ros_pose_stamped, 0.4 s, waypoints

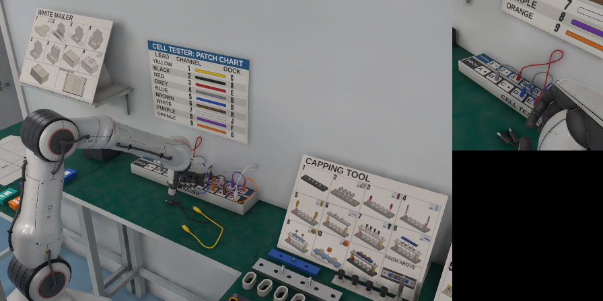R 617 -131 66, 3 25 -97, 99 -10 1, 7, tips 25 47 155, 25 87 157, 9 62 105, -14 57 94, -30 55 85. Base. Camera -620 -691 983, 83 26 -49, 29 -96 -1
pose: {position: {x: 0.6175, y: -0.1311, z: 0.0664}, orientation: {x: -0.736, y: -0.665, z: -0.097, w: 0.083}}
gripper: {position: 0.0065}
thumb: {thumb_x: 0.0245, thumb_y: 0.0466, thumb_z: 0.1547}
index: {index_x: 0.0250, index_y: 0.0874, index_z: 0.1569}
middle: {middle_x: 0.0088, middle_y: 0.0615, middle_z: 0.1051}
ring: {ring_x: -0.0139, ring_y: 0.0574, ring_z: 0.0937}
little: {little_x: -0.0301, little_y: 0.0551, little_z: 0.0848}
base: {forward: 0.0000, left: 0.0000, turn_left: 0.000}

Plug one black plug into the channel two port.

pose: {position: {x: 0.6213, y: -0.1091, z: 0.0464}, orientation: {x: -0.736, y: -0.666, z: -0.094, w: 0.081}}
gripper: {position: 0.0091}
thumb: {thumb_x: 0.0245, thumb_y: 0.0446, thumb_z: 0.1547}
index: {index_x: 0.0250, index_y: 0.0884, index_z: 0.1569}
middle: {middle_x: 0.0084, middle_y: 0.0620, middle_z: 0.1048}
ring: {ring_x: -0.0140, ring_y: 0.0575, ring_z: 0.0936}
little: {little_x: -0.0298, little_y: 0.0550, little_z: 0.0849}
base: {forward: -0.0008, left: -0.0007, turn_left: 0.000}
